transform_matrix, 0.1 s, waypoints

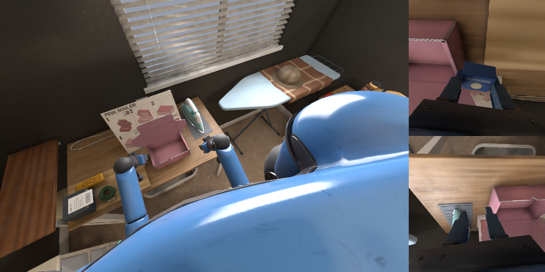R 415 -190 154, 49 12 -87, -23 97 0, 36. L 520 174 108, 50 -7 -87, 15 99 1, 54. Base. Camera 91 -30 861, 46 -23 -86, -44 -90 0
right matrix: -0.842 -0.229 0.488 0.415 -0.198 0.973 0.116 -0.190 -0.501 0.001 -0.865 0.154; gripper: 0.036
left matrix: -0.855 0.155 0.496 0.520 0.137 0.988 -0.072 0.174 -0.501 0.007 -0.865 0.108; gripper: 0.054
base: 0.000 0.000 0.000

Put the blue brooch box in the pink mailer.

right matrix: -0.846 -0.221 0.485 0.415 -0.191 0.975 0.111 -0.190 -0.497 0.001 -0.868 0.154
left matrix: -0.864 0.023 0.503 0.539 0.020 1.000 -0.012 0.087 -0.503 0.000 -0.864 0.116; gripper: 0.044
base: 0.000 0.000 -0.001
